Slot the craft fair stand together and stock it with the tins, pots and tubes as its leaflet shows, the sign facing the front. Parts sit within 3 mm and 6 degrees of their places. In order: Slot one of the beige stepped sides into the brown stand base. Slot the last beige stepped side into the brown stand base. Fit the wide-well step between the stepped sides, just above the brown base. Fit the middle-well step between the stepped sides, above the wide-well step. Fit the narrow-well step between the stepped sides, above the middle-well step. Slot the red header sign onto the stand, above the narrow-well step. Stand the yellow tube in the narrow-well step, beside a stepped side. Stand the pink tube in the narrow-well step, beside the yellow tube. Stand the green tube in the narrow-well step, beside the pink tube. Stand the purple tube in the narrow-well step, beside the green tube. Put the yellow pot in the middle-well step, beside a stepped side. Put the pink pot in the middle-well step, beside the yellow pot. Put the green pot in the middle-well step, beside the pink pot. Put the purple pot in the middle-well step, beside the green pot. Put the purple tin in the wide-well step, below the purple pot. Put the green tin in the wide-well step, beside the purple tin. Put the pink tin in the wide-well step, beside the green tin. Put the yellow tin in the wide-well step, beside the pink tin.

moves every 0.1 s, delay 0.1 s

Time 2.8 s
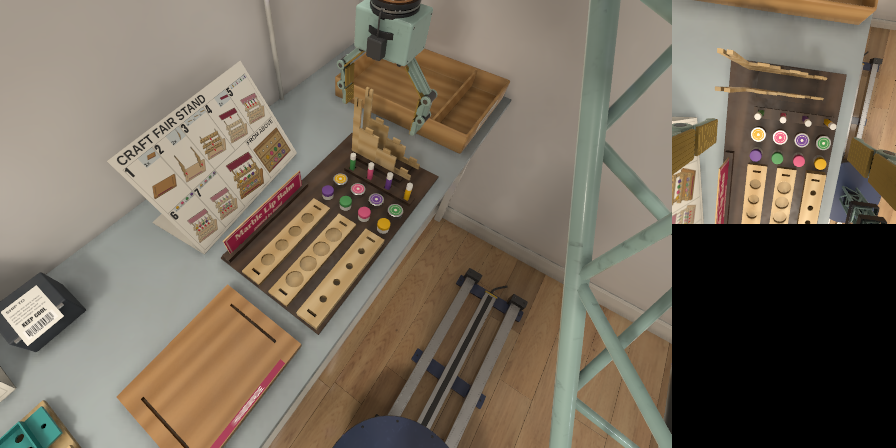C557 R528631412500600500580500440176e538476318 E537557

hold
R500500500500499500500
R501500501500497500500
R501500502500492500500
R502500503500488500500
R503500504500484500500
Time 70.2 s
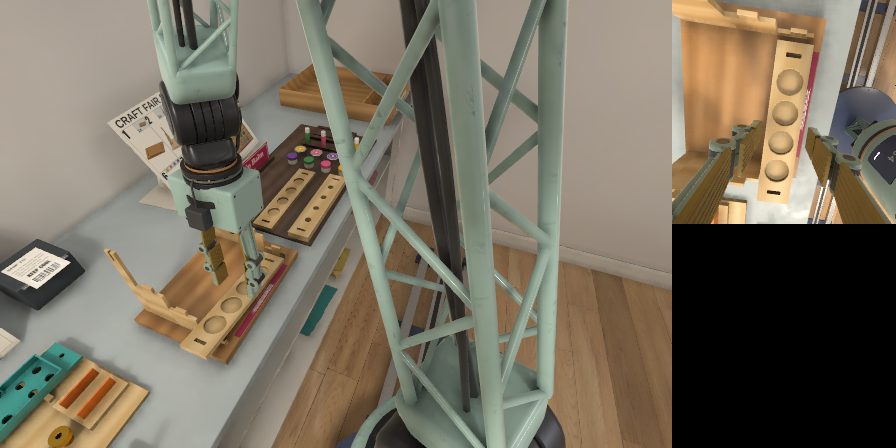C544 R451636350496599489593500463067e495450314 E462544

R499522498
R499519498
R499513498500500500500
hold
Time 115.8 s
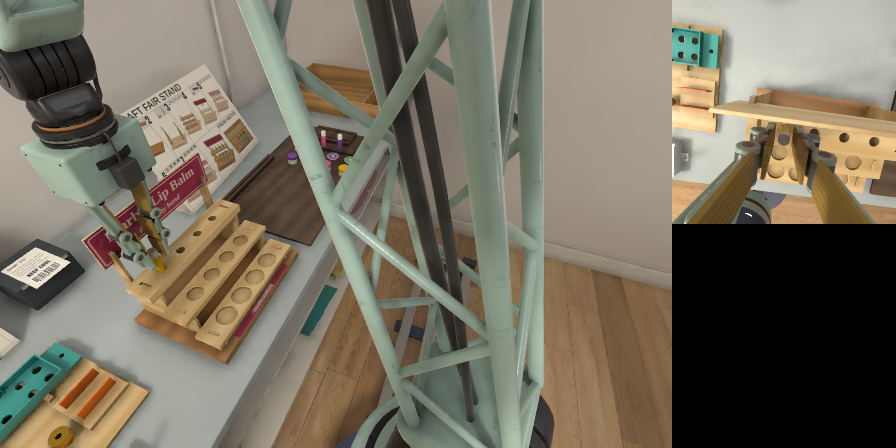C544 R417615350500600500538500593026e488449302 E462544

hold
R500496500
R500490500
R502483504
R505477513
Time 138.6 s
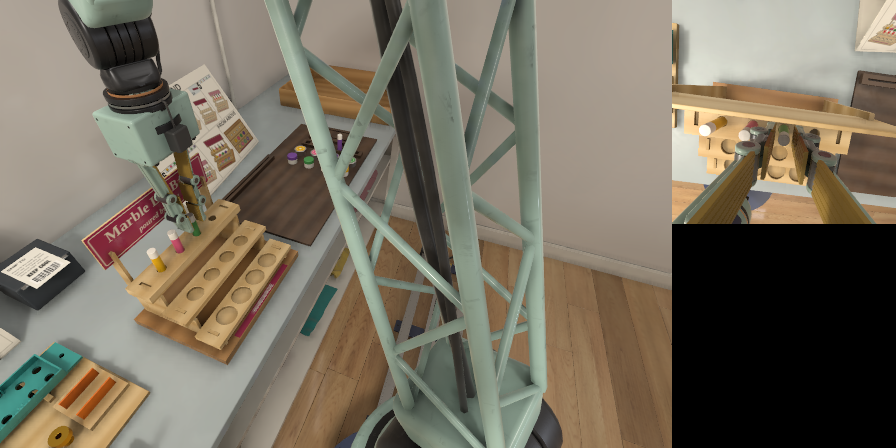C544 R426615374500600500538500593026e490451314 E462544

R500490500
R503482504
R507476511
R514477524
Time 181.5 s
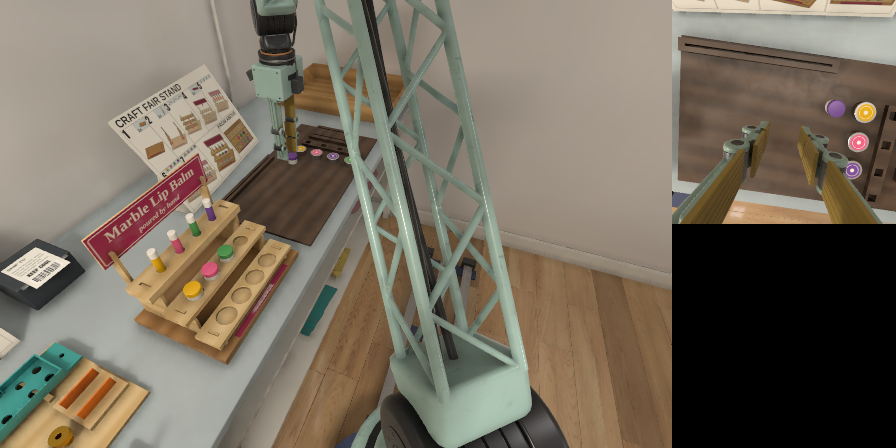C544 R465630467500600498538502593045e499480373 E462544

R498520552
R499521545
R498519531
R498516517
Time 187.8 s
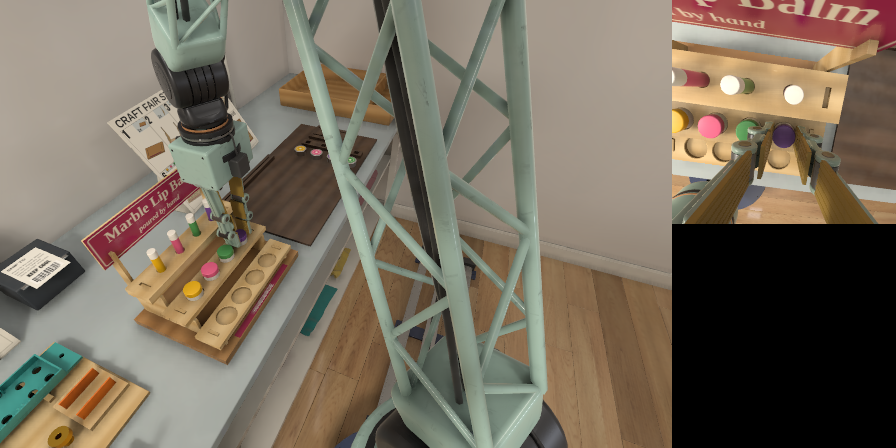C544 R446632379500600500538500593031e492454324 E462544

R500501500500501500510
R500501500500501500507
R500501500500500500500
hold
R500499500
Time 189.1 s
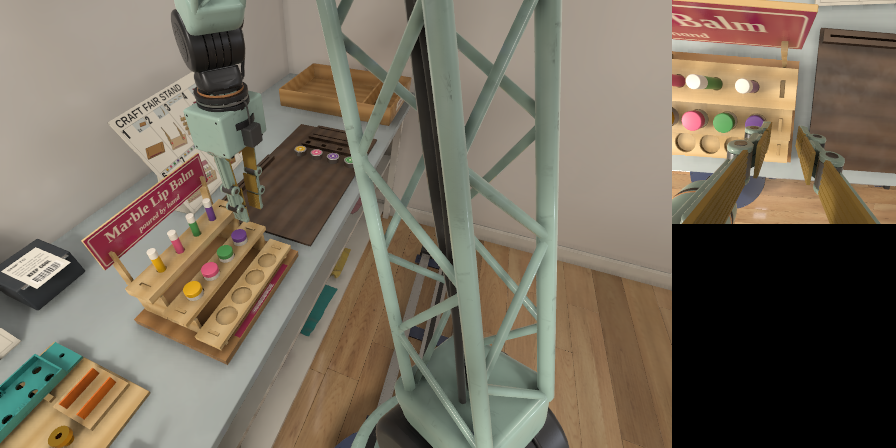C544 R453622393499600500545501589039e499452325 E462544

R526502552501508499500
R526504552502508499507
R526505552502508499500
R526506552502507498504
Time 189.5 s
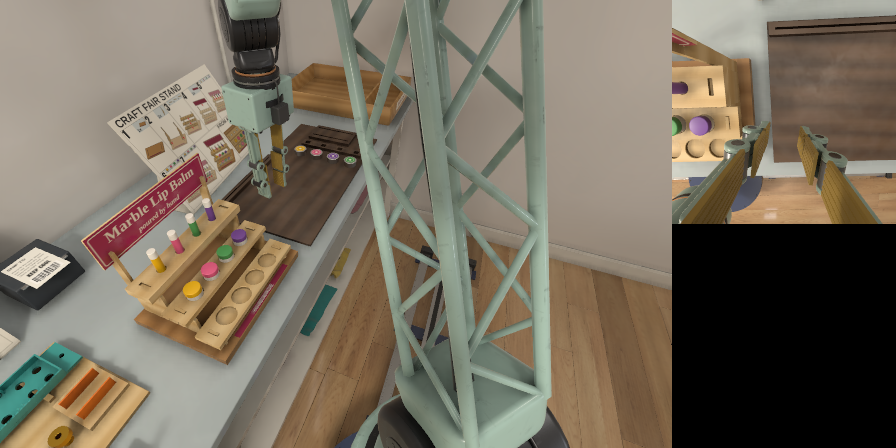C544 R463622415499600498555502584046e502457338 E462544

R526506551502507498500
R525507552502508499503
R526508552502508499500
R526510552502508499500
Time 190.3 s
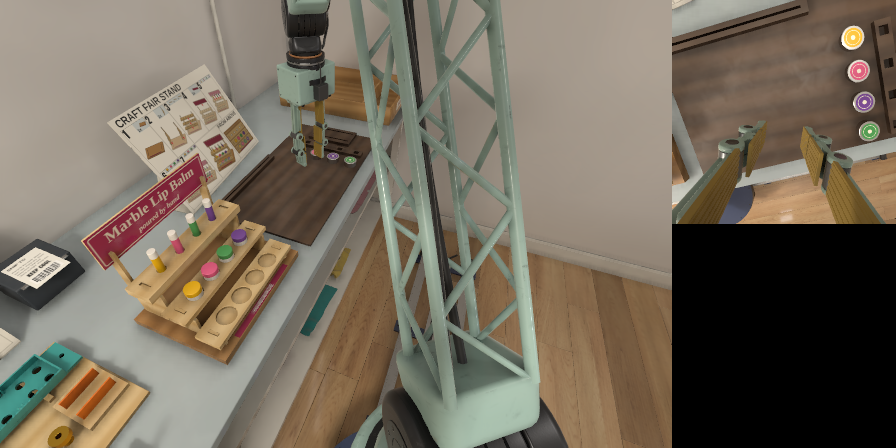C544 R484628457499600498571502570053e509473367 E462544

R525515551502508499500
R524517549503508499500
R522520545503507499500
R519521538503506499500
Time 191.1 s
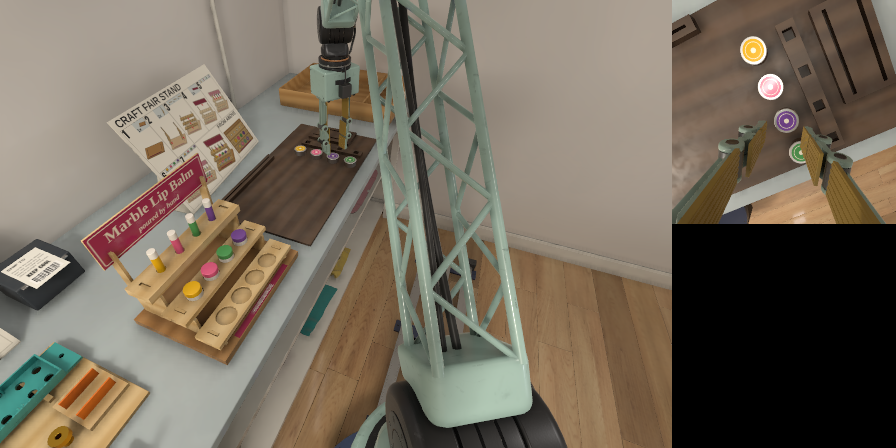C544 R500641489500600498582501557053e516494392 E462544

R499500500502500500500
R499499500
hold
R500504500
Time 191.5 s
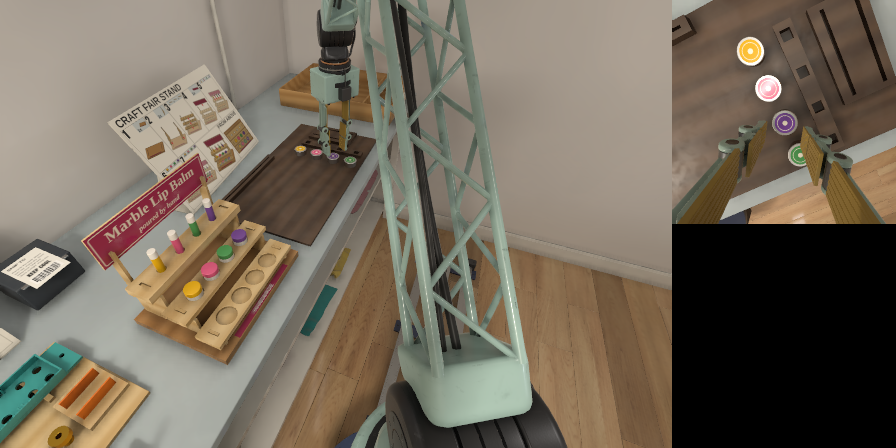C544 R500642489500600500582500557053e516494391 E462544

R500509500
R500515501
R499517501
R499515501
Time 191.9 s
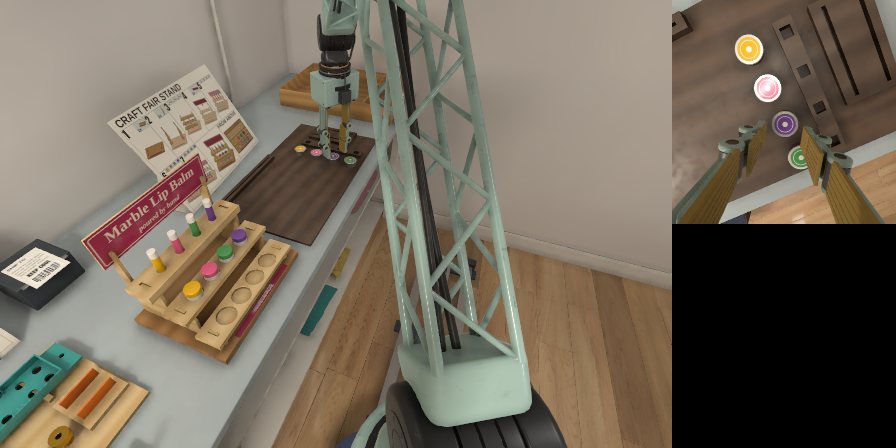C544 R500645489500600500582500557053e516495393 E462544

R500511500
hold
hold
hold
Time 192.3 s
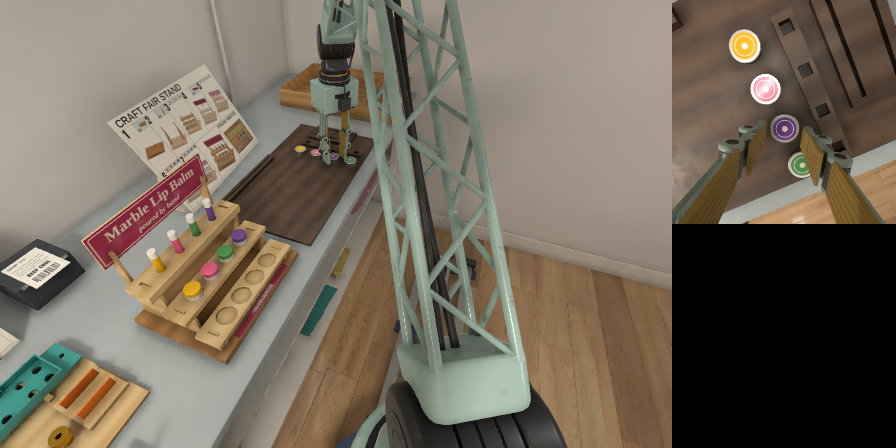C544 R500650489500600500582500557053e515497394 E462544

R500500500500500500460
R500501500500500500460
R500500500500500500460
R500500500500500500460
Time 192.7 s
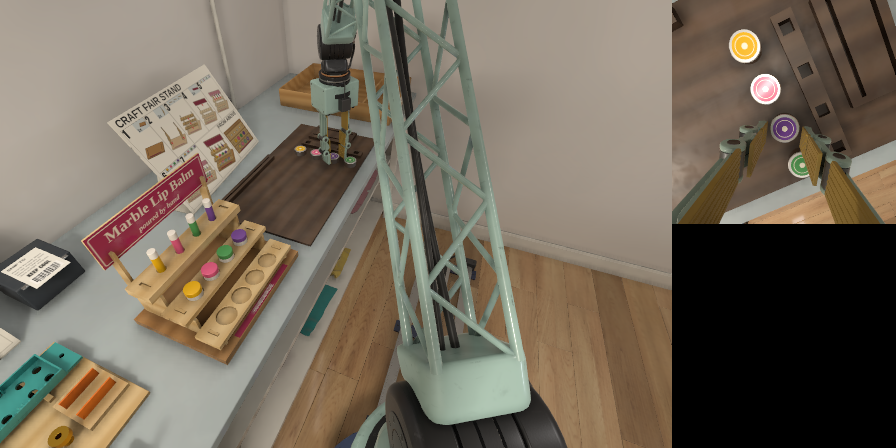C544 R500650489500600500582500557045e515497394 E462544

R500500500500500500490
R500500500500500500490
R500500500500500500490
hold
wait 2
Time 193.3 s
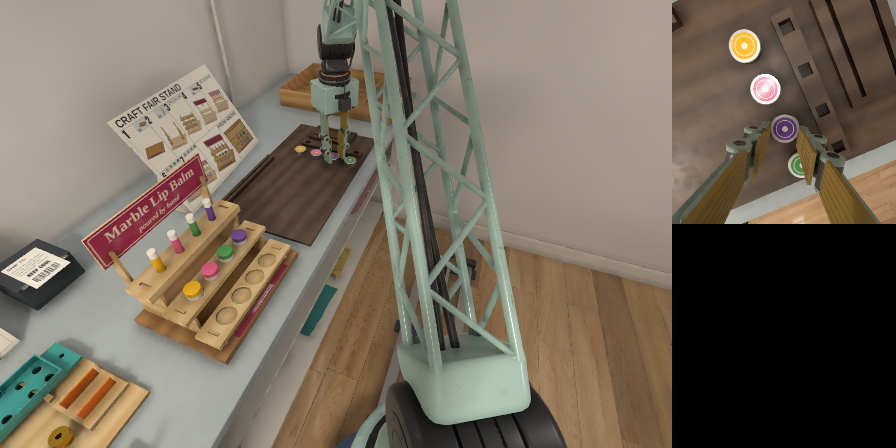C544 R500650489500600500582500557040e515497394 E462544

hold
R500494499
R500487496
R499480483
R498478468
R496478455
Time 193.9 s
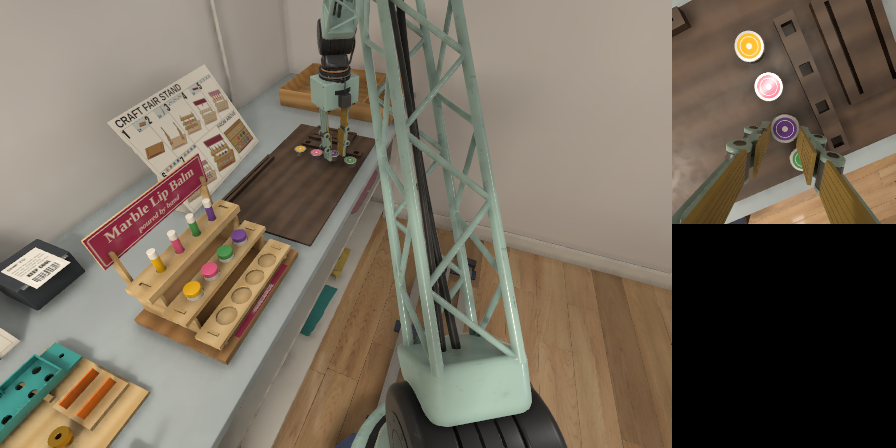C544 R500646487500600500582500557040e516494391 E462544

R495482448
R494486444
R493488444
R491489444
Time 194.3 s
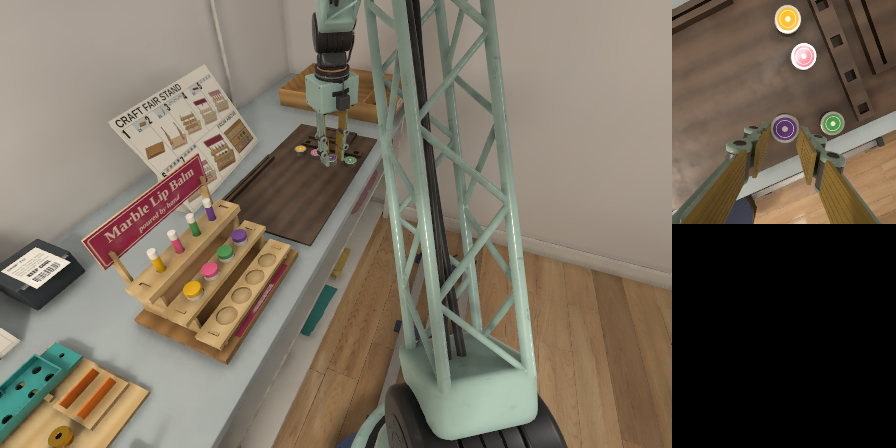C544 R498638467500600502582499557040e515478375 E462544

R489491444
R488492444
R486493445
R485494445
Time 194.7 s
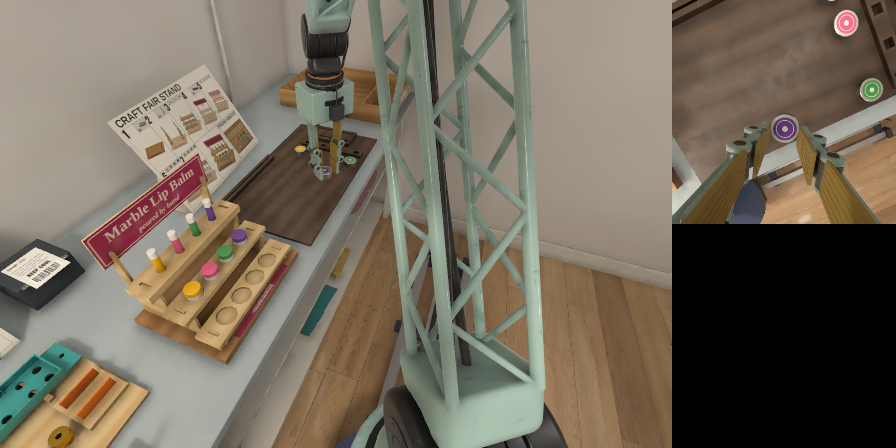C544 R494634443500600502582499557040e514467360 E462544

R484494445
R482495446
R481496446
R479498446
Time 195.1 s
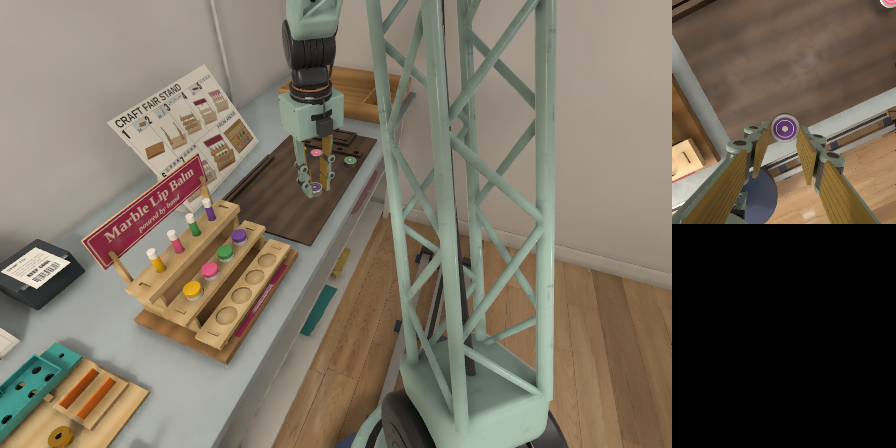C544 R487632421500600502582498557040e511459345 E462544

R478498447
R476499448
R474501448
R473503449
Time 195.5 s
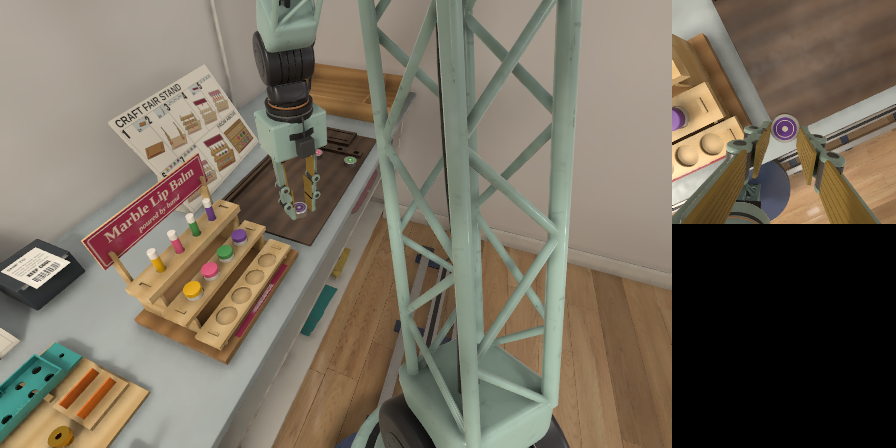C544 R478631399501600502582498557040e508453332 E462544

R472505451
R473508456
R476511462
R483512474
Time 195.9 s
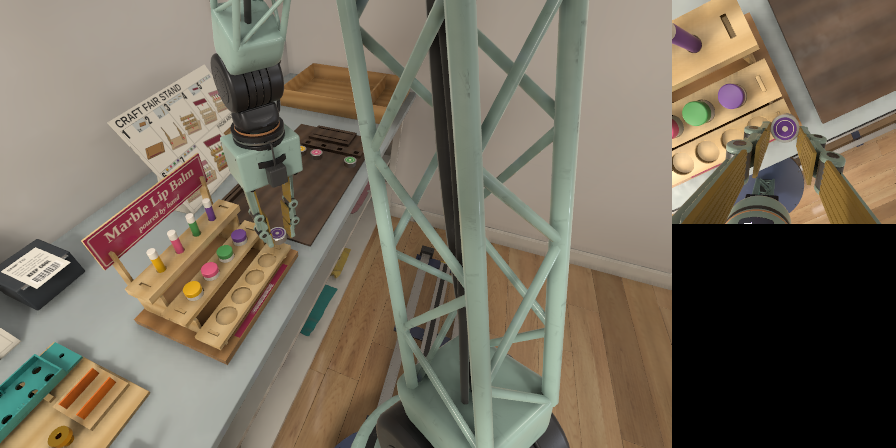C544 R467633379501600502582498557040e502451322 E462544

R490512486
R496508495
hold
hold
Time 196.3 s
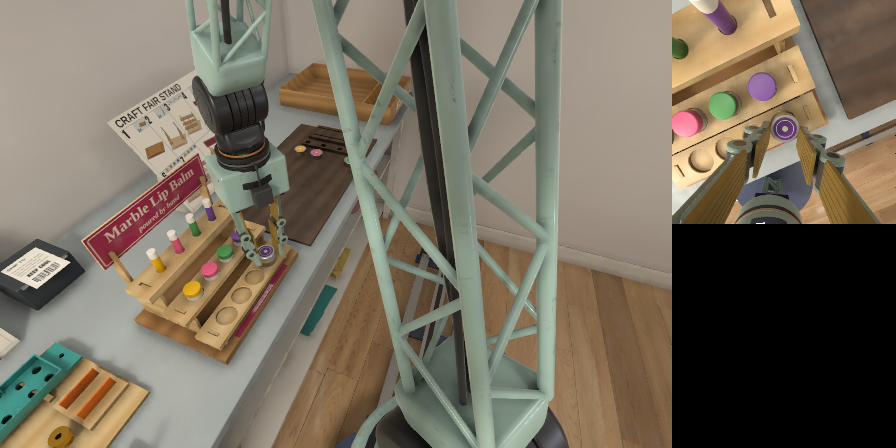C544 R463638371501600500582499557040e498452322 E462544

hold
R500504500
R499507500
R499508500
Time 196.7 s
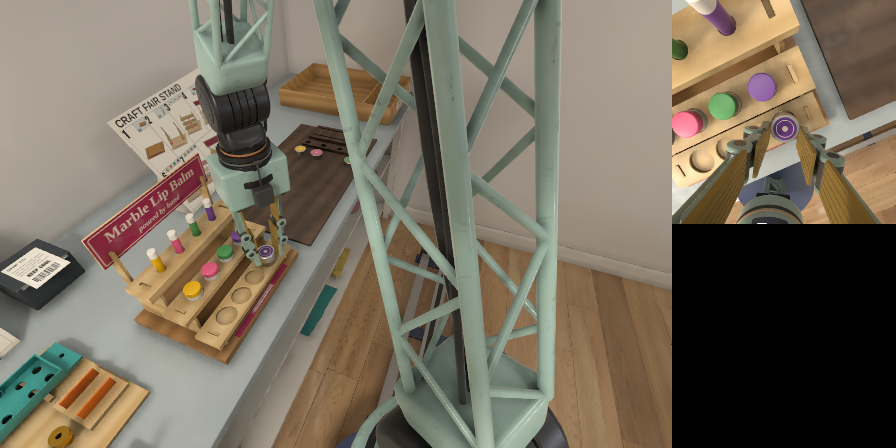C544 R463638371500600500582500557040e498452323 E462544

R500506500
R500506500
R500507500
hold
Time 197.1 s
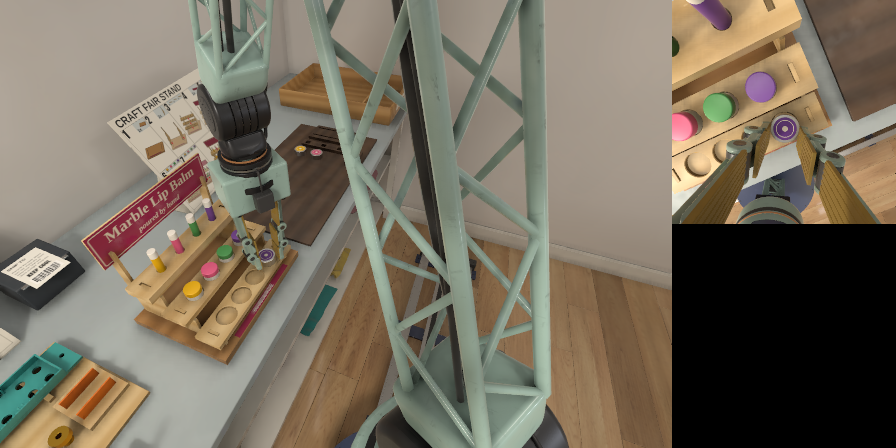C544 R462641371500600500582500557040e496453325 E462544

hold
hold
R500501500
hold
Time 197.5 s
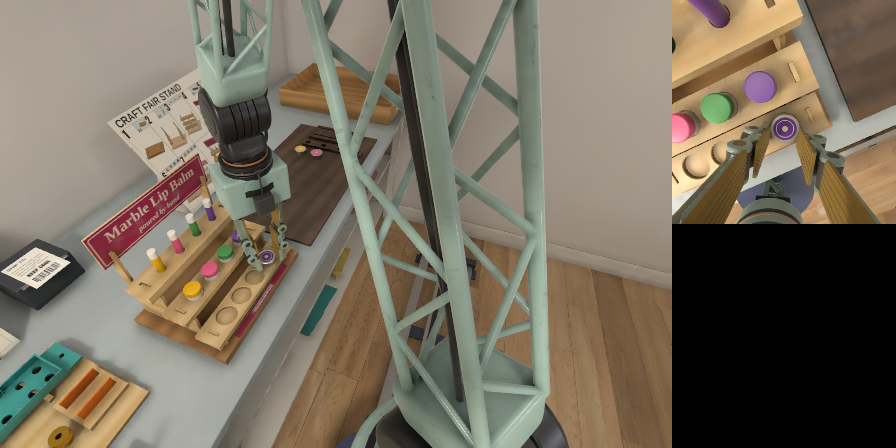C544 R462642371500600500582500557040e495454326 E462544

R500501500500500500510
R500501500500500500508
hold
hold
R500499500
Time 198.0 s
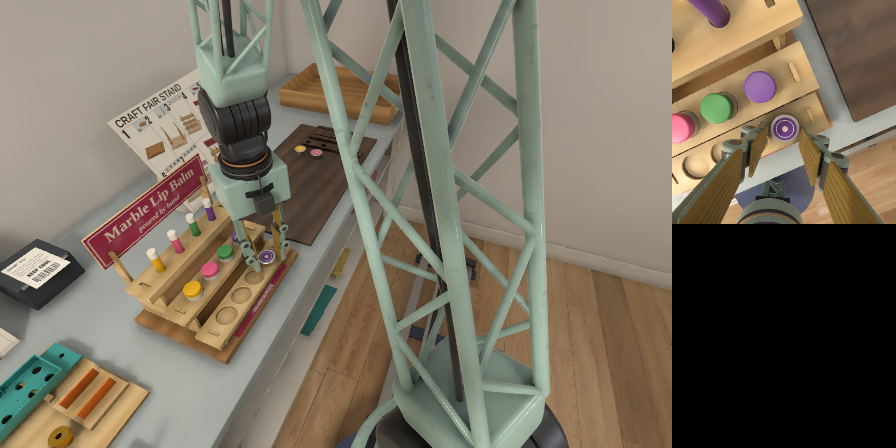C544 R462642371500600500582500557050e495454326 E462544

R500493500
R501487502
R506480512
R511477525
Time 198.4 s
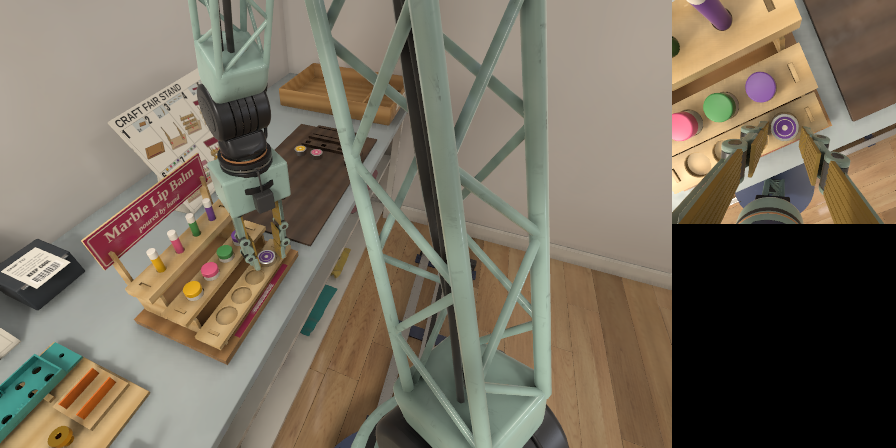C544 R463640371500600500582500557048e497453324 E462544

R518480538
R522486547
R524492552
R525495553
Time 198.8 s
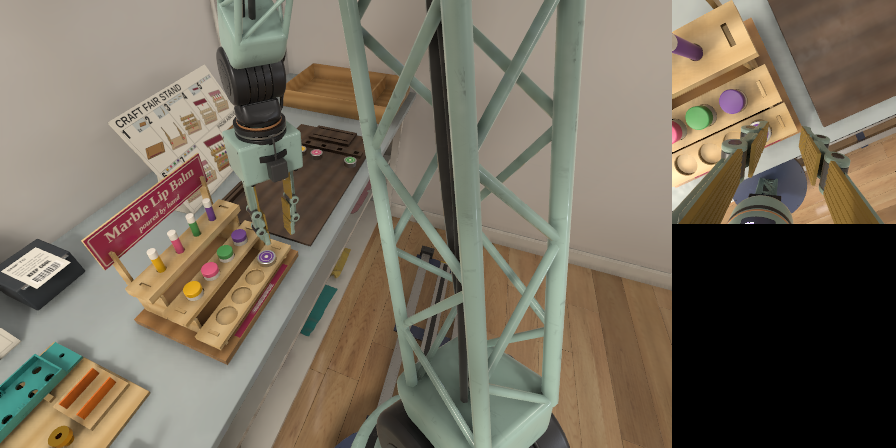C544 R469632385499600499582501557048e504451325 E462544

R525497553
R526498553502500499503
R525499553
R525501553502500498500
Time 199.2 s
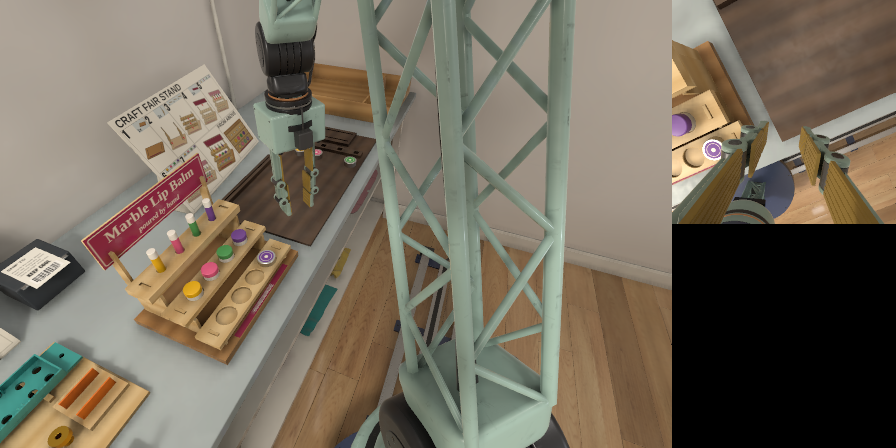C544 R479630407498600498582502557050e509455337 E462544

R525502553
R525502553
R525503553
R525504553
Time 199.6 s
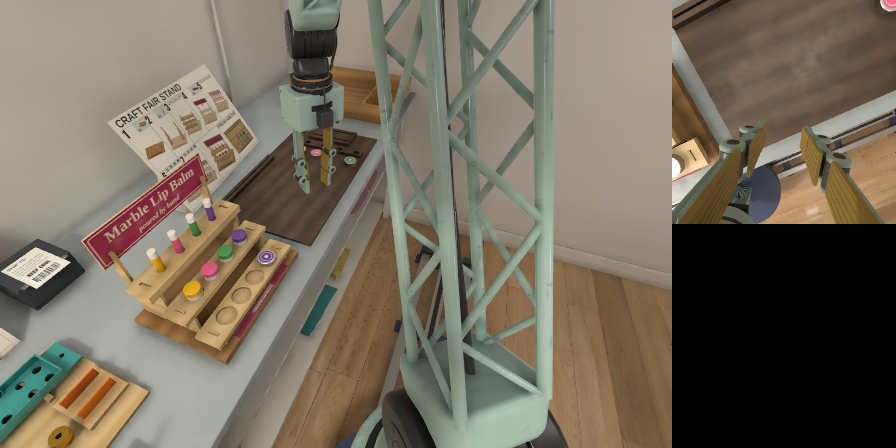C544 R489630428499600498582502557051e513461350 E462544

R525505553502500499503
R525506553
R525508552
R525509553
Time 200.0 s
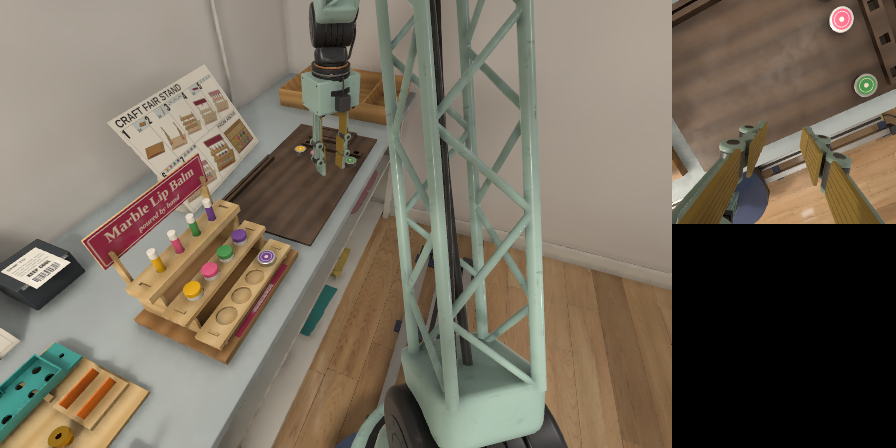C544 R499631450499600498582502557052e517469364 E462544

R525510553
R524512552
R522515547
R519518540
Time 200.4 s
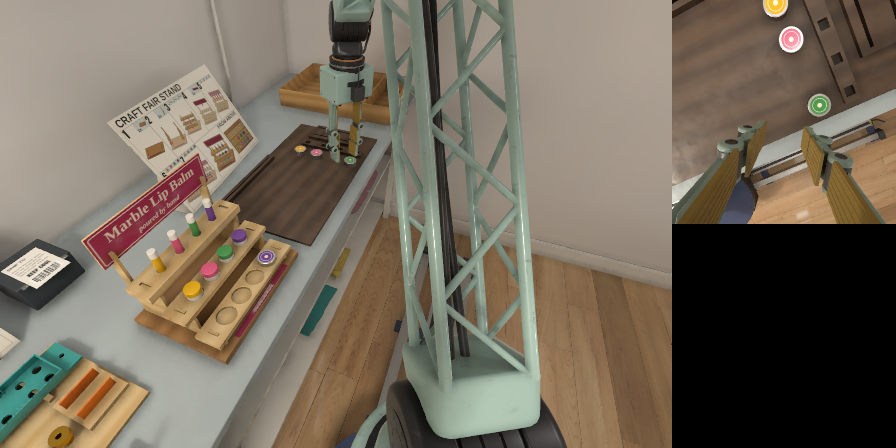C544 R508635471499600497582502557054e521480379 E462544

R513518527
R508515515
R503508505
hold
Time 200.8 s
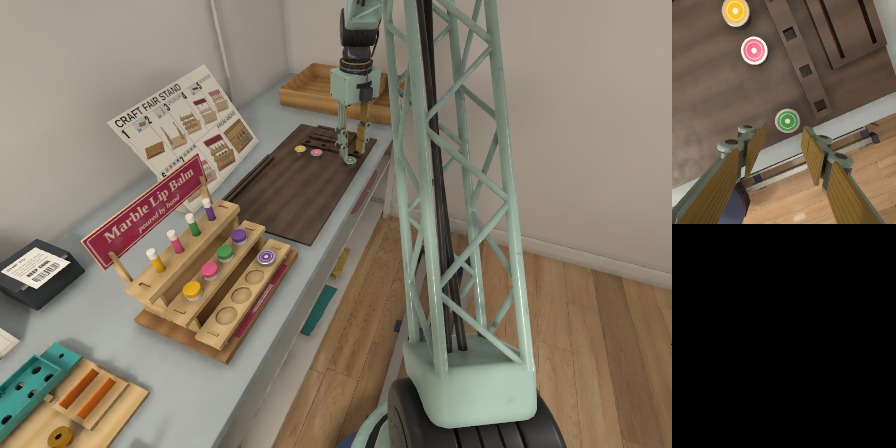C544 R514641483499600498582502557054e524489388 E462544

hold
R500501500
hold
hold
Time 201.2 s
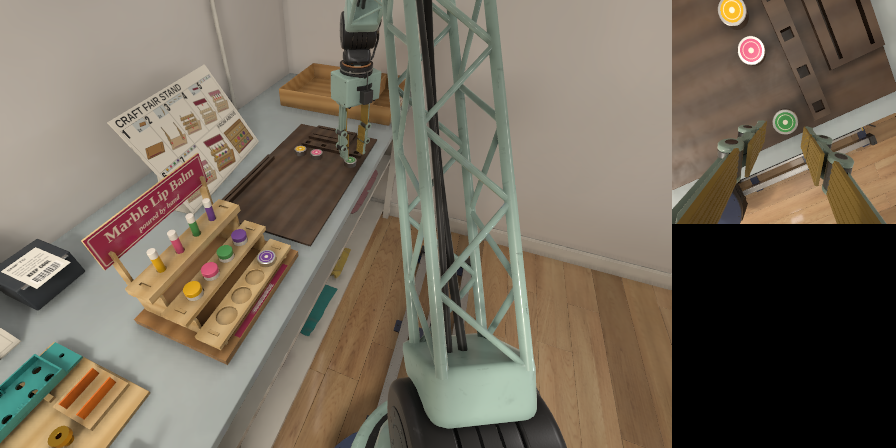C544 R514642483500600499582500557054e524489388 E462544

hold
R500501501
hold
hold
hold
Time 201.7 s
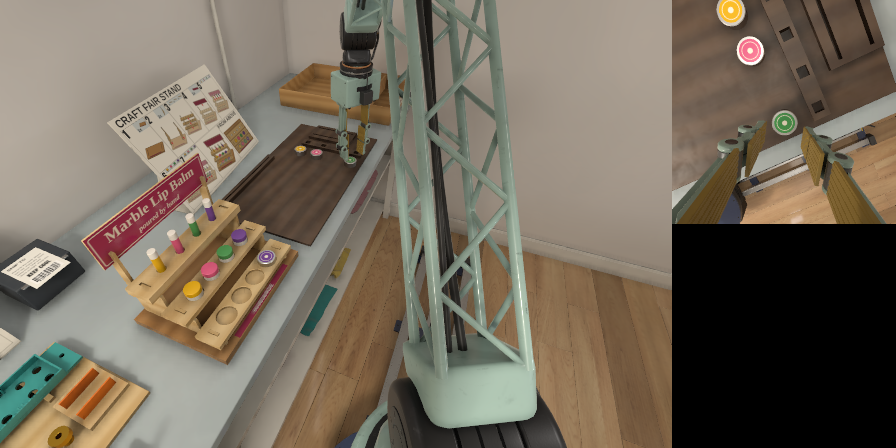C544 R514643483500600500582500557054e524489388 E462544

R500504500
R500508500
R499514501
R499517501
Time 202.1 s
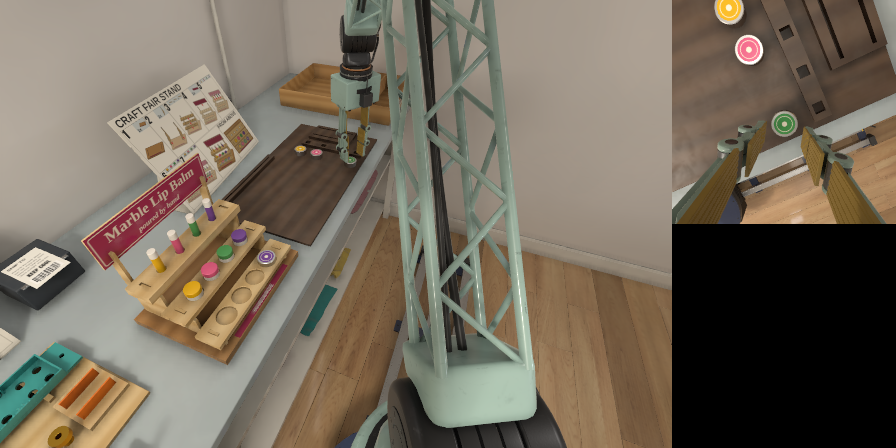C544 R514645483500600500582500557054e524490389 E462544

R500515501
R500510500
R500504500
hold
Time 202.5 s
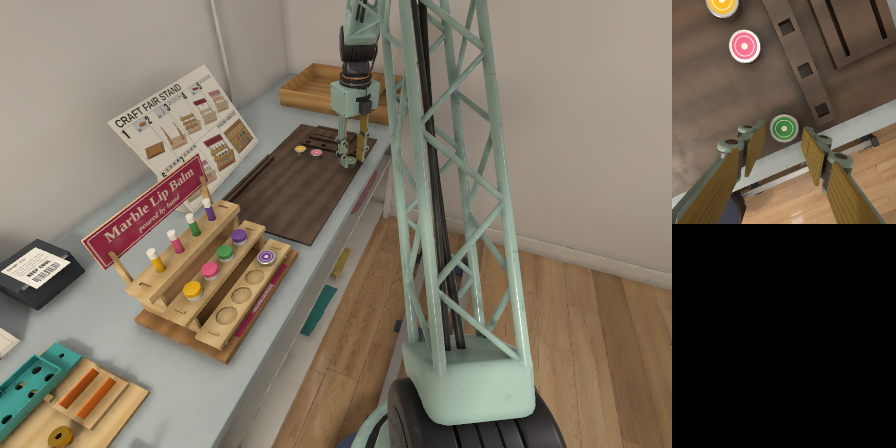C544 R514650484500600499582500557054e523493391 E462544

hold
R500500500500500500460
R500500500500500500460
R500500500500500500460
R500500500500500500460
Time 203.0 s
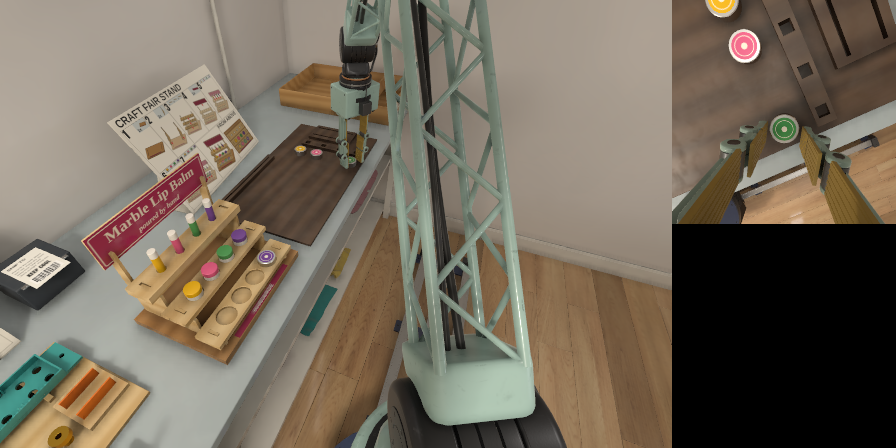C544 R514650484500600500582500557044e523493391 E462544

R500500500500500500490
R500500500500500500490
R500500500500500500490
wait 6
R500499499
hold
hold
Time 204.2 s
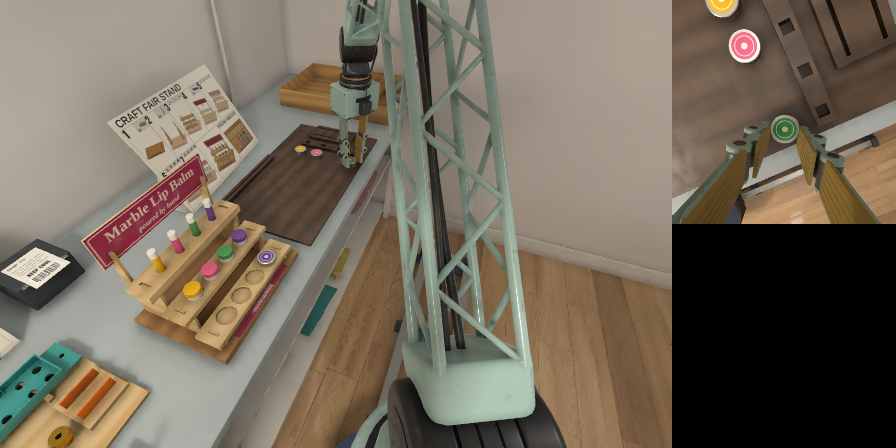C544 R514650484500600500582500557040e523493391 E462544

hold
R500494500
R498487497
R493480484
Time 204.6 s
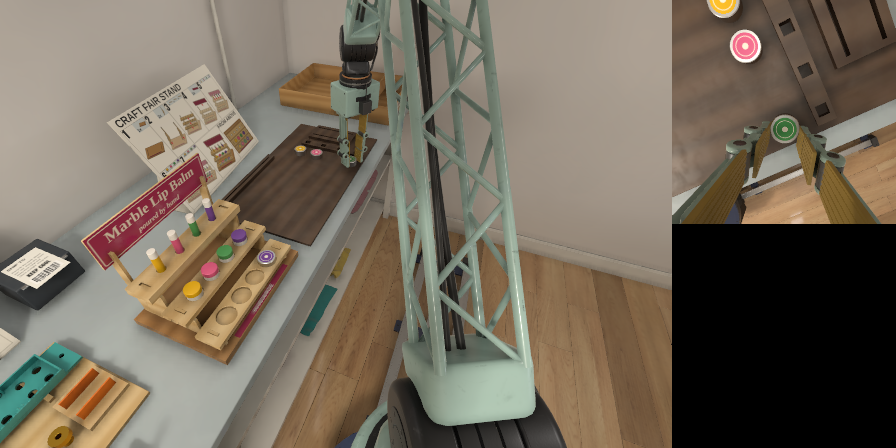C544 R514649483500600500582500557040e523492391 E462544

R487478471
R481479459
R478483453
R477487449
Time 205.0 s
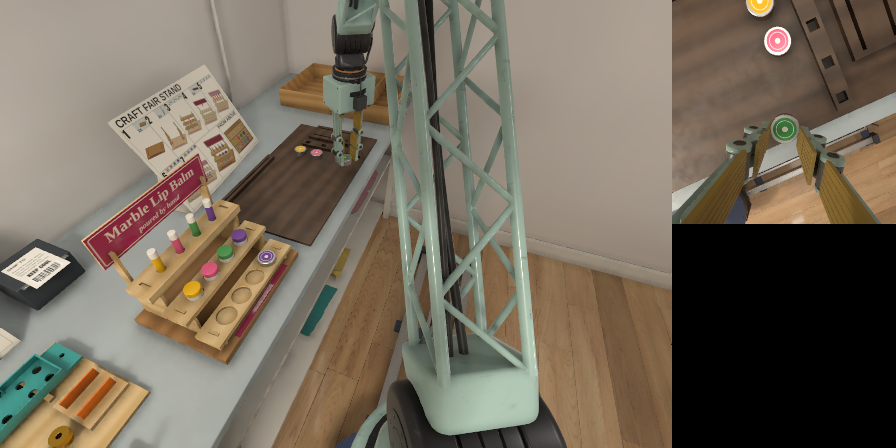C544 R508640471500600502582499557040e521482381 E462544

R477488449498500500500
R476490449
R476491448
R477493449
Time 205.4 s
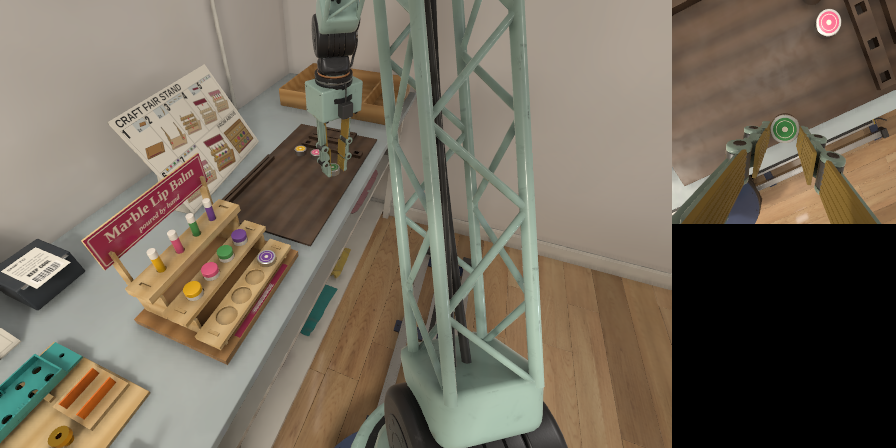C544 R499636450501600502582498557040e516471366 E462544

R477493448
R476494448
R476494448
R476496449
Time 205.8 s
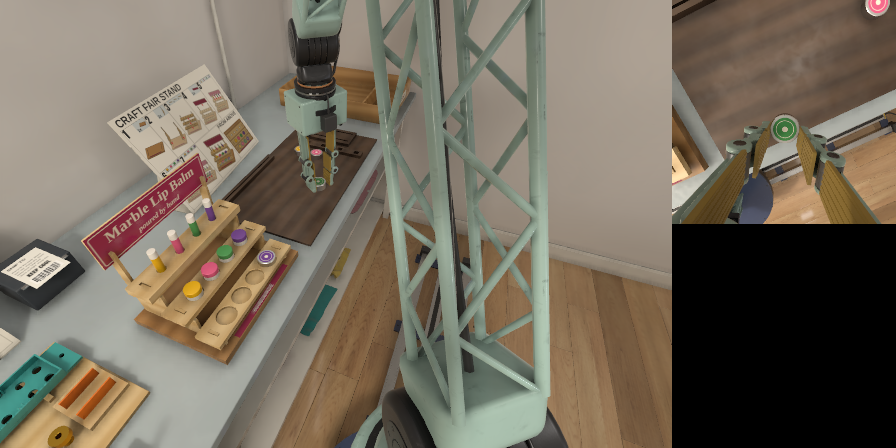C544 R489633428501600502582498557040e512462352 E462544

R477496448
R476497448
R476497447
R475498448
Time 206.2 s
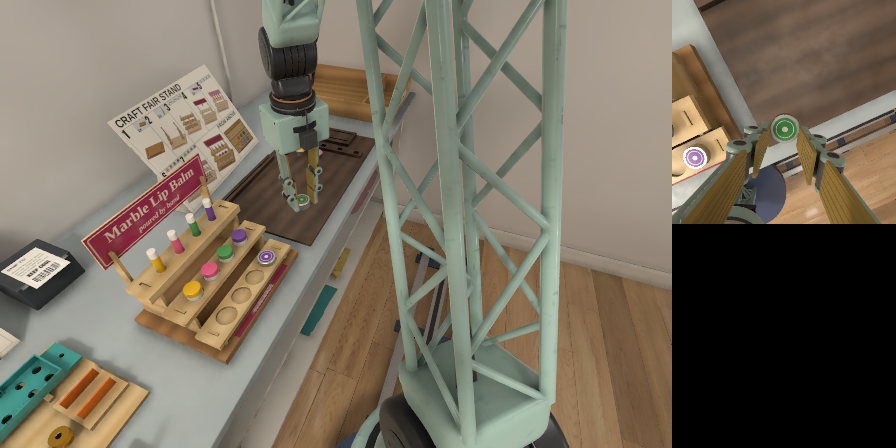C544 R479632407501600502582498557040e508456338 E462544

R476499448
R476501448
R476502448
R476503448
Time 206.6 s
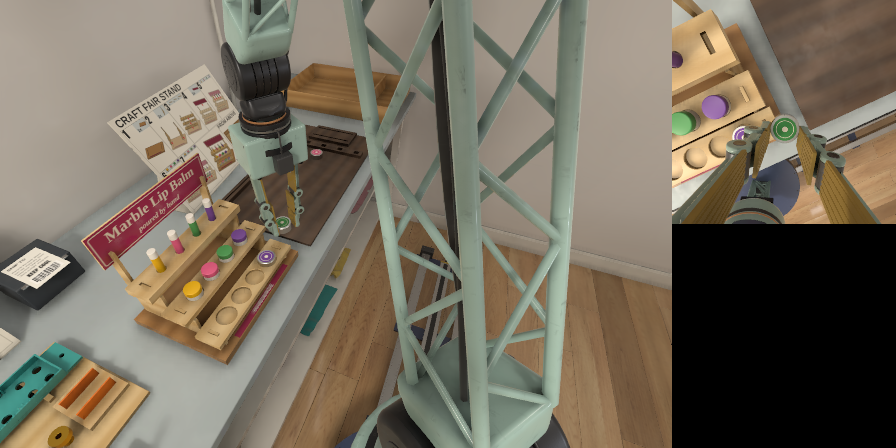C544 R470631385501600502582498557040e504451325 E462544

R476504449
R478508453
R481512459
R487513472
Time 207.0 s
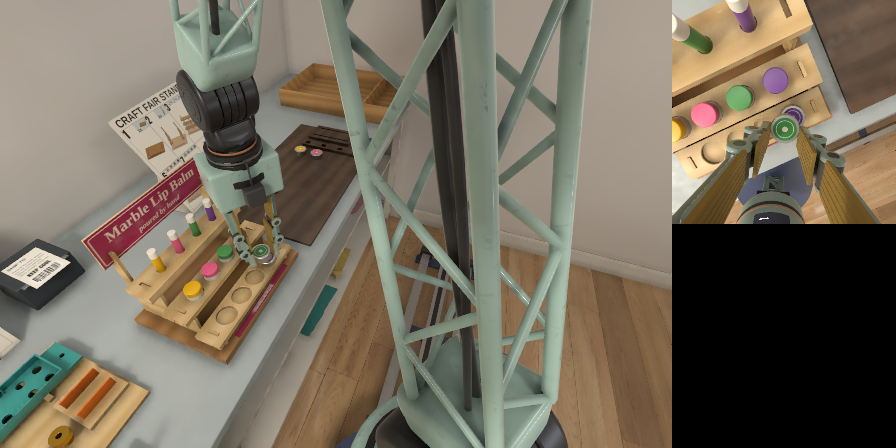C544 R460634365501600503582497557040e500449315 E462544

R493511485
R497507495
hold
hold
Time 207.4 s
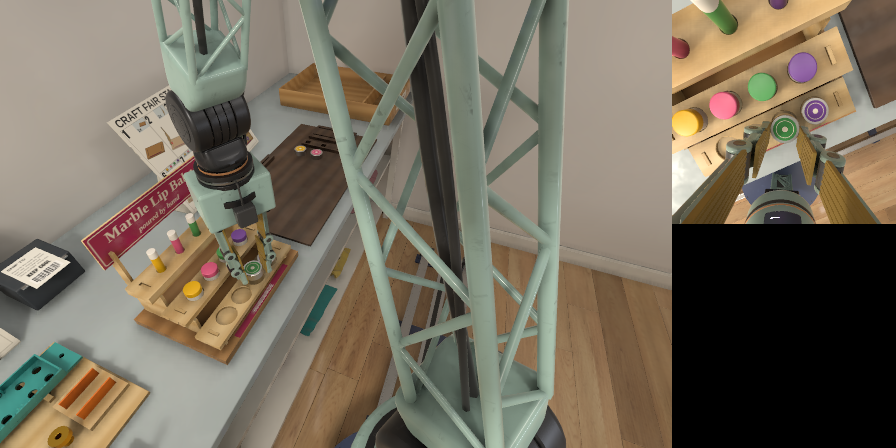C544 R458638359500600500582500557040e496450315 E462544

hold
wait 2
R500504500
R500507500
R499508500
